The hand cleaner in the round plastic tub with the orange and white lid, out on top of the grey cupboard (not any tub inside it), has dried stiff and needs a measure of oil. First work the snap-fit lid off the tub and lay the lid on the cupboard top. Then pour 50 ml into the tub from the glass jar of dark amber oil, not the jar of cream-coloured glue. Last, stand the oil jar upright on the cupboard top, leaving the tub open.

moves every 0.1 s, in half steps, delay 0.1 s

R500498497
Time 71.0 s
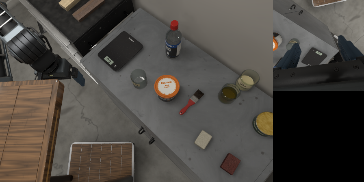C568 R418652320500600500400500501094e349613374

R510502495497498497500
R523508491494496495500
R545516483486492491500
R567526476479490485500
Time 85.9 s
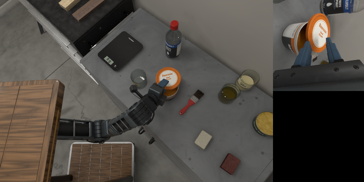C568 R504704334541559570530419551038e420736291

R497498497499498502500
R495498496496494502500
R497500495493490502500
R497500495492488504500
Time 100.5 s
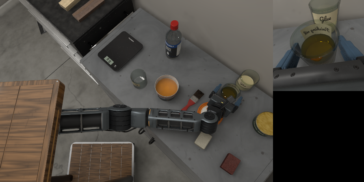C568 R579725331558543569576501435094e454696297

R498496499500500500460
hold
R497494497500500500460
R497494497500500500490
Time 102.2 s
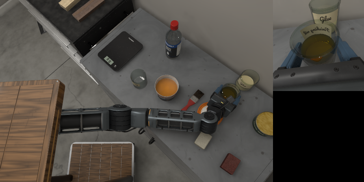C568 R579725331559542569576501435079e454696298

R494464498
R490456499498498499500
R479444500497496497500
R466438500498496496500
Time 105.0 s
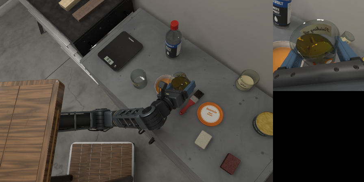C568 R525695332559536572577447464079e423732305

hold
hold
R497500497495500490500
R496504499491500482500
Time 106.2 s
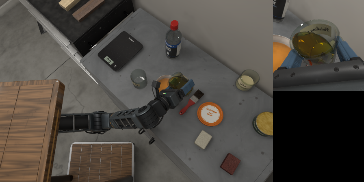C568 R525696333567530568563428470079e418736303

R500492497495500488500
R497492497495498488500
R497492497494500485500
R498492496494500485500
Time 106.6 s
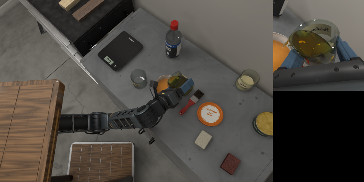C568 R525695333569526568556421474079e417737302

R498492499495500488500
R498490496495500488500
hold
R498494499498500496500
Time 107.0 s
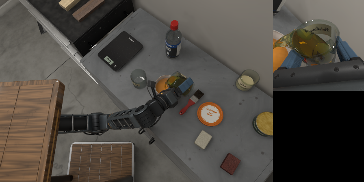C568 R525694332571523566548415477079e415738302

R498496499
hold
hold
hold
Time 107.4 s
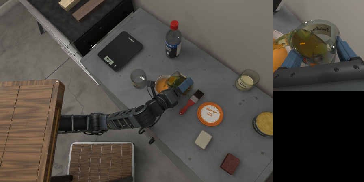C568 R525694333571522566547415478079e414739302

hold
hold
hold
hold
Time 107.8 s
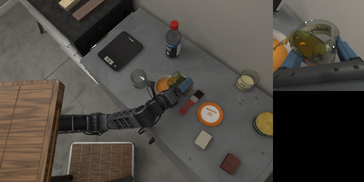C568 R525694333571522566547415478079e414739302

hold
hold
hold
hold
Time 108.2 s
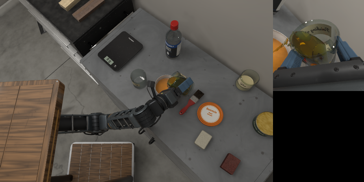C568 R525694333571522566547415478079e414738302

R498498496505500507500
R498500496509500518500
R498502499514500527500
R498502499515500531500
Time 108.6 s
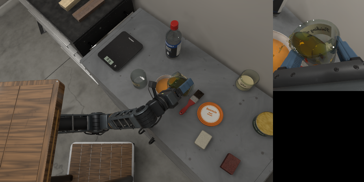C568 R525695332569526567554420475079e415738302

R496502499516500534500
R497502497516500534500
R498496499514500527500
R500490497510500519500
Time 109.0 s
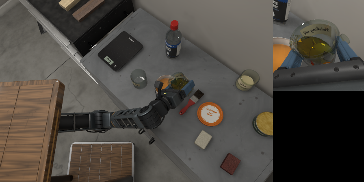C568 R525696333562534571572439466079e420734304

R498488496505500512500
R498492496504500508500
hold
hold
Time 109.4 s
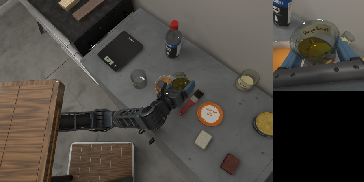C568 R525695333559536572577447464079e423732305

hold
hold
hold
hold
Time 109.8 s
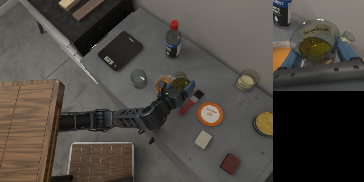C568 R525695333559536572577447464079e423732305

hold
hold
hold
hold
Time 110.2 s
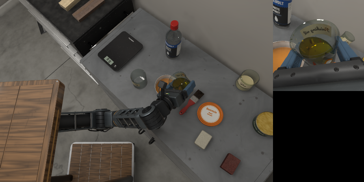C568 R525695333559536572577447464079e423732305

R505496497503500503500
R513496498505502507500
R524496497508504512500
R535496498509506518500
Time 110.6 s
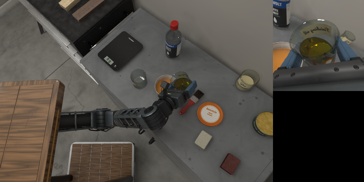C568 R527696333558537572578450462079e424731305

R548496499512506523500
R557498498515506529500
R562502498517508530500
R567506499517510527500e544454498
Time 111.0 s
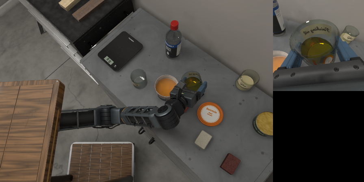C568 R538696333554540574584469455079e432724307

R569514498515510523500
R575526495512510520500
R580538495510512516500
R583548497508512512500
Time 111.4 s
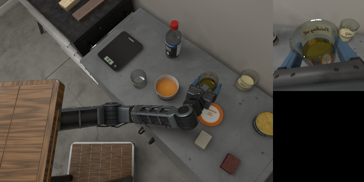C568 R554701333552542575584489448079e441714307

R581552497506512508500
R576556493506512508500
R563556493505512507500
R549552494503510505500
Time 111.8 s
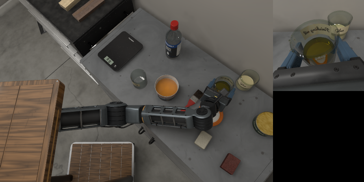C568 R571713334555542573581498441079e449703304

R532546496
R517536496
R507524495500502500500
R500514497
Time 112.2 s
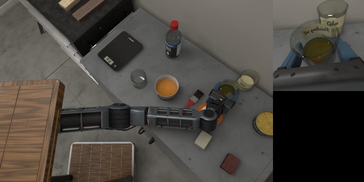C568 R577723334556542571579500438079e454697299

R497508497
R497504497500500500515
hold
R498496499
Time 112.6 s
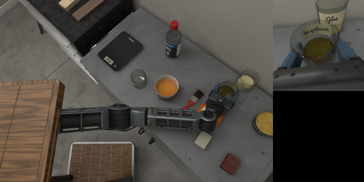C568 R577725334556542571578500438079e454697299

hold
hold
hold
hold
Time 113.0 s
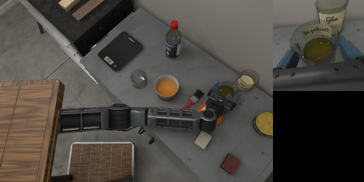C568 R577725334556542571578500438094e454696299

hold
R494490492
R489482488
R483472480
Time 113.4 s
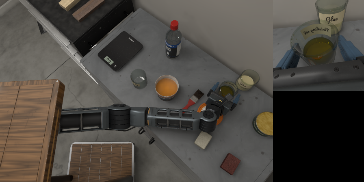C568 R577725333556542571578500438094e454697299

R476462472
R472452466
R467446462
R467436459
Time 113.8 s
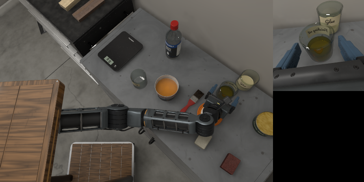C568 R573719328556542571578500438094e450702300

R465430458
R467428459e498508490
R468434463
R478448471
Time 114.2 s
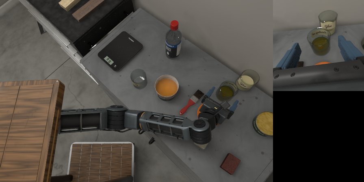C568 R565704319557542571578500437094e449706300

R486462480
R492480488
hold
hold
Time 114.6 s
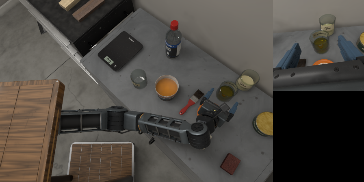C568 R563698315556542571578500438094e449705299

hold
hold
hold
hold
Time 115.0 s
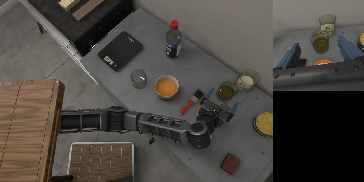C568 R563698315556542571578500438094e449705299

hold
hold
hold
hold
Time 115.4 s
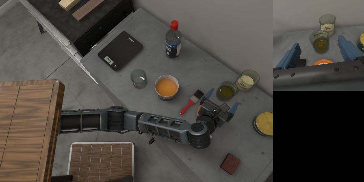C568 R563698315556542571578500438094e449705299

hold
hold
hold
hold
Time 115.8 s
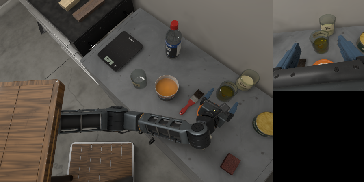C568 R563698315556542571578500438094e449705299

hold
hold
hold
hold
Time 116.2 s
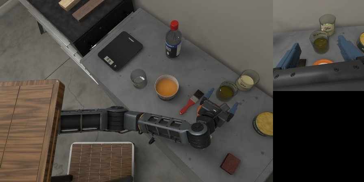C568 R563698315556542571578500438094e449705299

done
